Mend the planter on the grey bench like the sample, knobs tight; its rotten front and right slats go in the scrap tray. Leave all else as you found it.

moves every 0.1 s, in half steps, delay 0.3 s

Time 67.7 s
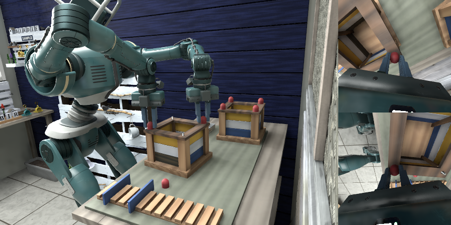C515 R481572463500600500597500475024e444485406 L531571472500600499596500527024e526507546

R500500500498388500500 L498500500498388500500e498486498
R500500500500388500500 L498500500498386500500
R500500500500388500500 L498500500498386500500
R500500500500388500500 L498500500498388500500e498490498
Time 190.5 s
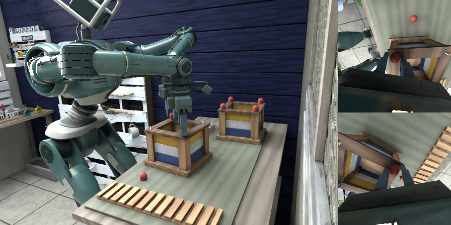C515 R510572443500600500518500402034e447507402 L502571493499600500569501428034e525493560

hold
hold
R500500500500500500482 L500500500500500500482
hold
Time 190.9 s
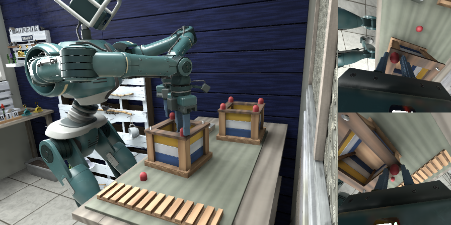C515 R510572443500600500546500411034e447508402 L502571493500600500587500451034e524492560

hold
hold
Le498494498
R500504500500500500491 L500504500500500500491
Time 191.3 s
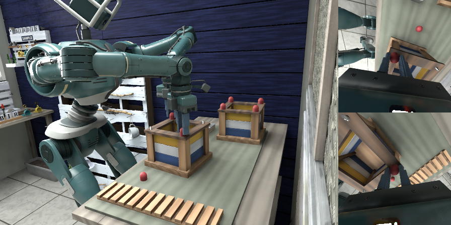C515 R510572443500600500546500411024e447508402 L502571493500600500587500451025e524492560

R500508500 L500508500
hold
hold
R500508500500534500500 L500508500500534500500e500500498
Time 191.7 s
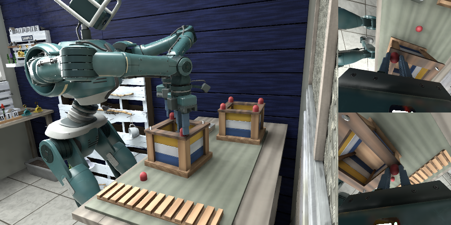C515 R510572443500600500546500411024e447508402 L502571493500600500587500451024e524491559

R500508500500568500500 L500508500500568500500e502504502
R500508500500580500500 L498508500500580500500e502510498
R500508500500576500500 L498508500500576500500
R500508500500548500500 L498508500500550502500
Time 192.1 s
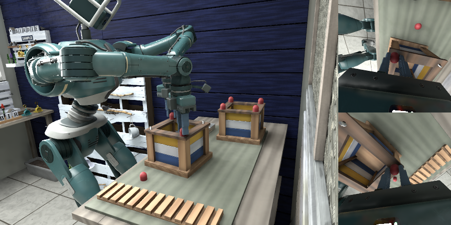C515 R510572443500600500530500405024e447507402 L502571493500600500578500437024e524491559

R500508500500518500500
hold
hold
R500508500500538500500e502496502 L498508502500538500500
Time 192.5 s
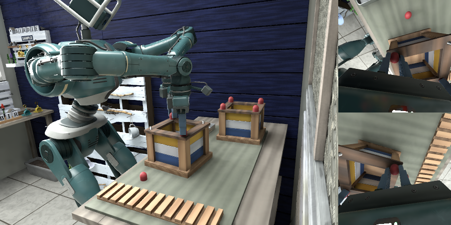C515 R510572443500600500489500401024e447507402 L502571492500600500545500411024e525492560

R500508500500574500500e500490502 L498508502502574500500
R500508500500588500500 L498508502502590502500
R500508500502584500500 L498508502502584502500
R500508500502554500500 L498508502502554502500
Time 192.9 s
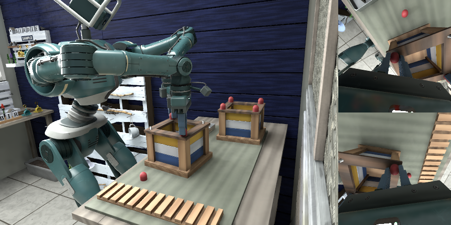C515 R510572443500600500469500405024e447506402 L502571492501600500527499404024e525493560

hold
hold
hold
R500508498500532500500 L498508502502532502500e500500496
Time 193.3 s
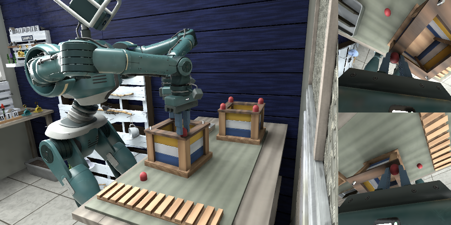C515 R510572443500600500430500429024e448505402 L502571492501600499481499402024e525495560

R500508498500566500500 L498508502502566502500
R500508500502592500500 L498508502502592500500
R500508500502606500500 L498508502502606500500
R500508498500614500500 L500508502502614500500e502510498
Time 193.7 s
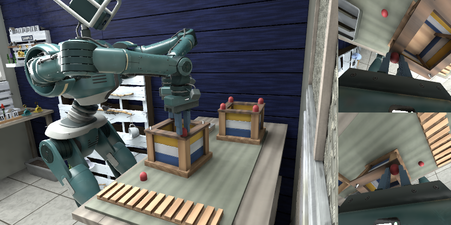C515 R510572443500600500419500441024e448505402 L502571492500600499465499406024e525495560

R500508498500616500500 L500506502502616502500e502508500
R500506500502618500500 L500506502502618500500
R500506500502614500500e502488504 L500506502502616500500
R500504500500602500500 L500504500502602500500
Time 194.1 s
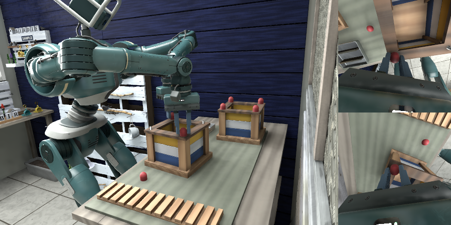C515 R510572443500600500400500502025e448504403 L502571492500600499415500447025e526497561

R500504500500584500500 L500504500502582500500
R500504500500550500500 L500504500500550500500
L500504500500520500500
hold
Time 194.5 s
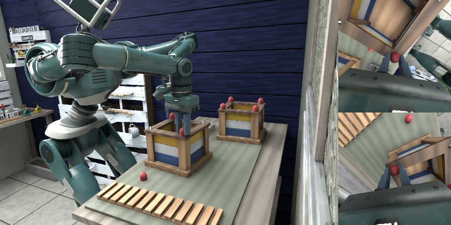C515 R510573443500600500438500578024e448502403 L502572493500600500405500530025e526499561

hold
R500504500500502500519 L500504500500504500519
hold
hold
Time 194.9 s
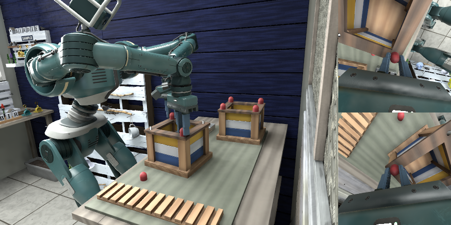C515 R510573443500600500448500586024e448501403 L502572493500600500410500543024e526500561

hold
hold
hold
R500496500 L500496500
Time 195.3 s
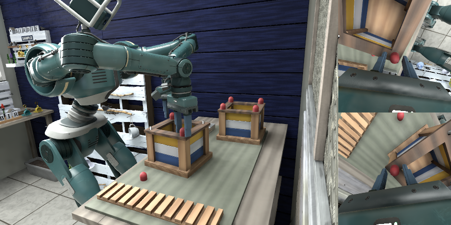C515 R510573443500600500449500586043e448502403 L502572493500600500410500544043e526500561

R500490500 L500490500
R498474500 L500476500e496482502
R498456500 L500462500e494474506
R490446498500504500500 L510458502500496500500
R474452494500508502500 L526466506500490500500
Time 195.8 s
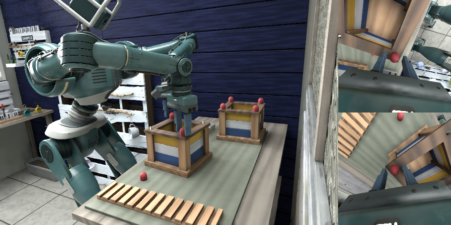C515 R510572443500600500449500586043e448501403 L502571493500600500410500544043e526499561

R452478492500514500500 L550484512500484500500
R426518488500522500500 L574510516500476500500
R408554484500528500500 L588538520500470500500
R402576484502530500500e436520456 L594562522500468500500
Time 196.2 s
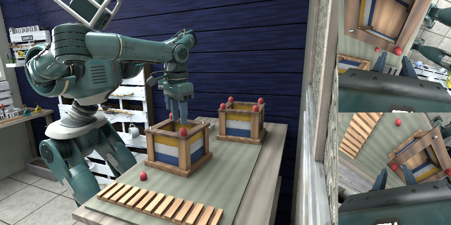C515 R506561442500600500453500588043e445496402 L506563493500600500408500540043e525495564

R404586484502528502500 L586578520500472500500
R414588486500526502500 L568584516500480498500e506538500
R434588490500520500500 L542586510500486498500e506538492
R458586494500512500500 L520586504e506540486
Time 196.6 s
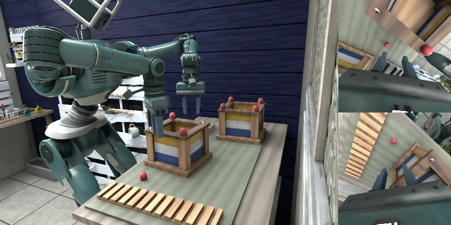C515 R486573439501600500472500596043e432498393 L525572498500600500402500519043e526500571

R480576496 L506578502e504536484
R494560498500502500500 L500562500
R498538500 L498540500
R502516500500500500500 L500520498
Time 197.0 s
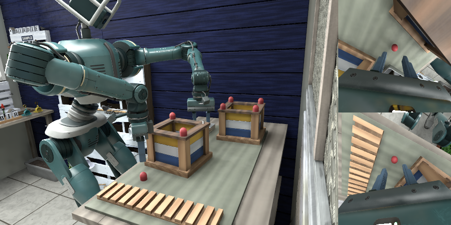C515 R474592437500600500484500599043e425506388 L533591500500600500401500510043e527509570

R502506500 L500508500
hold
hold
hold
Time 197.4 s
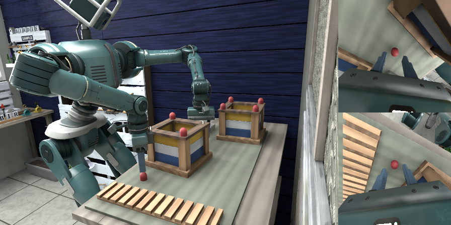C515 R473599437500600500484500599043e426511388 L533598500500600500401500511043e527514568

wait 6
R500502500
hold
hold
hold
R500510500 L500512500
